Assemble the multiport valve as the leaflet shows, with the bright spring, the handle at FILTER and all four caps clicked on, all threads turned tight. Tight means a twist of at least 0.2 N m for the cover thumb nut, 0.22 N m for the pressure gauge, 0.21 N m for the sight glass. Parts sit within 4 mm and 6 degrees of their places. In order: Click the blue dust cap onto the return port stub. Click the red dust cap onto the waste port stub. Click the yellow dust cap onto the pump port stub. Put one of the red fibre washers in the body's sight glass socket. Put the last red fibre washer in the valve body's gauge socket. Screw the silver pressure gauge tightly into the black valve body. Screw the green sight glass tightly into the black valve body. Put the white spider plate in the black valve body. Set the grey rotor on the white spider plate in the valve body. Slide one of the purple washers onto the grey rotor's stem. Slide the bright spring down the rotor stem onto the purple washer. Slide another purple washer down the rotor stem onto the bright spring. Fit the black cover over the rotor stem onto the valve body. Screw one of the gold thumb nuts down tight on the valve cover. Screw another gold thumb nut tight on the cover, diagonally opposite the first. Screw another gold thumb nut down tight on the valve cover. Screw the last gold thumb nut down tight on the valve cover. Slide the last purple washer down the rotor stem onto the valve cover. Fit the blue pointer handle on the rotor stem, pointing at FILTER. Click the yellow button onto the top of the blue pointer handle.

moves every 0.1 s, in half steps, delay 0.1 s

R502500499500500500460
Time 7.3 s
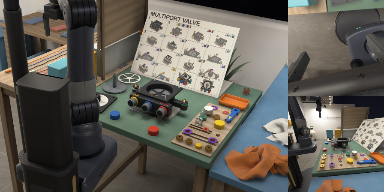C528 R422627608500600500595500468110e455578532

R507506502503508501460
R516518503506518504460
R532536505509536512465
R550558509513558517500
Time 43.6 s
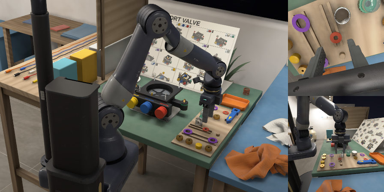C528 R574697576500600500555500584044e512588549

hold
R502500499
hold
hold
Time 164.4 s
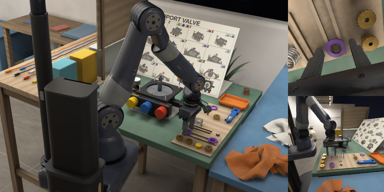C528 R554710570500600500445500416049e507585548

hold
R500500500500500500496
hold
R500498500500500500496
hold
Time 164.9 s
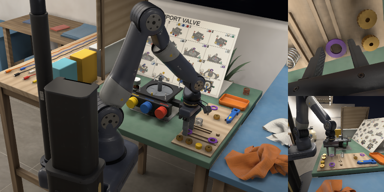C528 R554710570500600500445500416045e507586548

R499500498500500500496
hold
R498500501500500500496
R498500501
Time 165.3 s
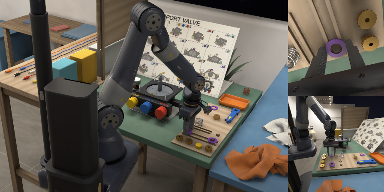C528 R554710570500600500445500416038e507586548

hold
hold
R499500498500500500506
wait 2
R500500500
hold
R500492500
R500476500
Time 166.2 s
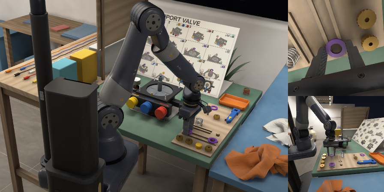C528 R554710570500600500446500416037e507586548

R494456513
R482440532
R469430556
R459428575
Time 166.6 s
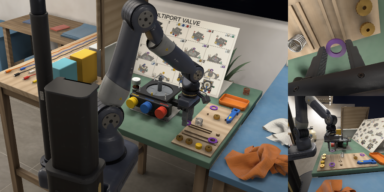C528 R552699574501600500445500416037e500583547

R453430588
R451432593
R451434593
R450436591
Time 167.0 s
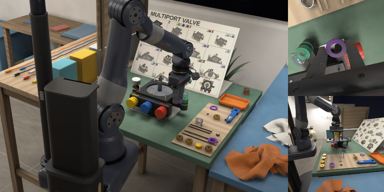C528 R542684593501600500445500416037e490580547

R451436593
R453440592
R455448585
R457460575
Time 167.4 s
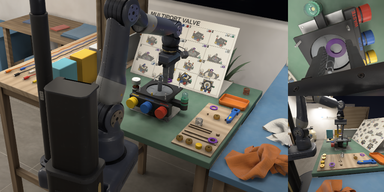C528 R532671613501600500445500416037e486580550

R468480559
R482504537
R492518518
R498520505
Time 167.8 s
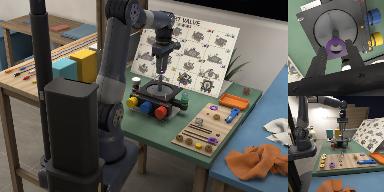C528 R526668624500600500445500416037e486581556

R500516500
hold
hold
hold
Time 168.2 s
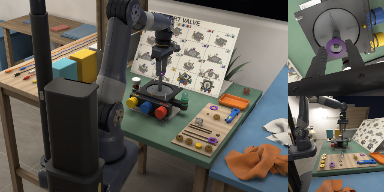C528 R526671625500600500445500416037e487582557

R499508498
R499518498
R501524497
R501524497
R501524497
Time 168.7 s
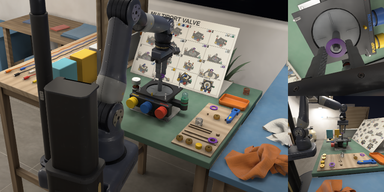C528 R526674625500600500445500416037e488582558

R500524500
R500522500
R499524498
R501528497
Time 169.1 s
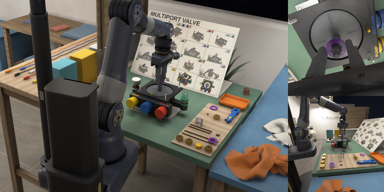C528 R526680625500600500445500416037e489583560

R502534499
R499538498
R499536498
R500524500
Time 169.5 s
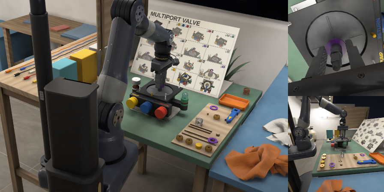C528 R526687625500600500445500416037e490584563

R500516500
hold
hold
hold
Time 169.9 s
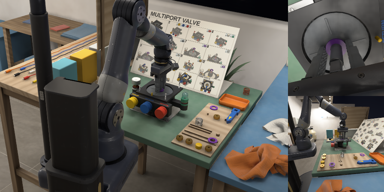C528 R526691625500600500445500416037e491585565

R501498497500500500510
hold
hold
hold
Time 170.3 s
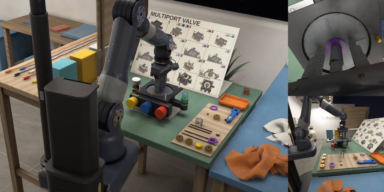C528 R526691625500600500445500416047e491585565

R499492498
R499478498
R500454500
R500430500
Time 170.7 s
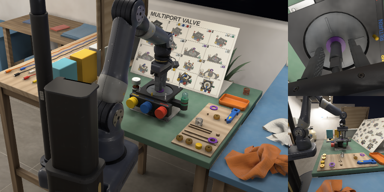C528 R526688625500600500445500416047e491585564

R500420500
R499428498
R500444500
R500464500
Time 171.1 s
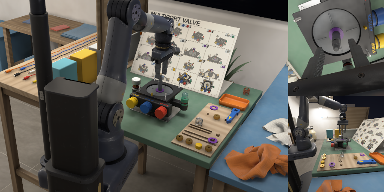C528 R526672625500600500445500416047e487582558

R499482498
R499494498
hold
hold
R513504489500512500500
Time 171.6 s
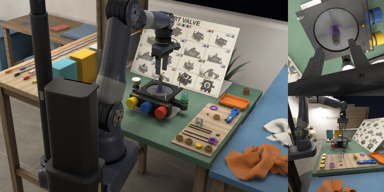C528 R526669625500600500445500416047e487582557

R529512474500528500500
R553522453501550502500
R572532435500568500500
R583538425500580500500
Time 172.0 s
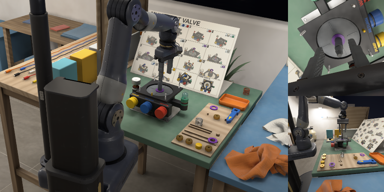C528 R532671619500600500429500430047e488582555

R588540421500586500500
R590542420499588498500
R589544423499588498500
R583550425499586498500
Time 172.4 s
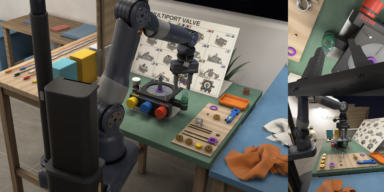C528 R550680603500600500401500485047e496583553

R573554433499580498500
R555556448499564498500
R537554467499546498500
R521542482499528498500
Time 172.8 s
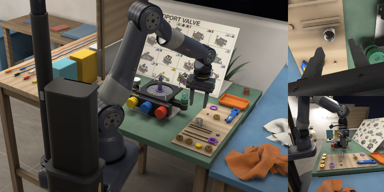C528 R566691589500600500409500542047e506586553

R508526493500514500500
R501512497500506500500
hold
hold
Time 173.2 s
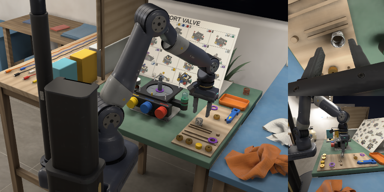C528 R569698586500600500416500555047e511588554

hold
R496510501500500500497
R494524502
R494536502
R496542501
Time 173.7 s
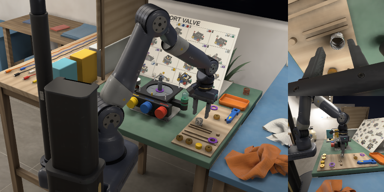C528 R568701586500600500416500555044e512589555

R496540501
R498532501
R500522500499500498497
R500514500499500498497
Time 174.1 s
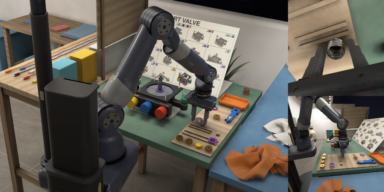C528 R568709587500600500416500555044e516592557

R497508499
R499502498
hold
R500498500500500500497
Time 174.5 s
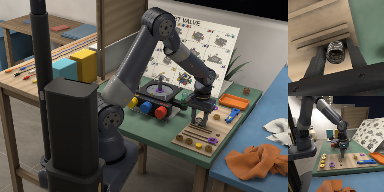C528 R568711587500600500416501555041e517593558

hold
R497500499500500500497
R499500498
R500498500500500500497
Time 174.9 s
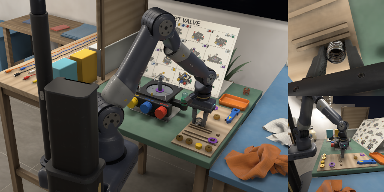C528 R568711587500600500416501555035e517593558

hold
R499500498500500500497
R499500498
R499500498500500500497
R497500499500500500497
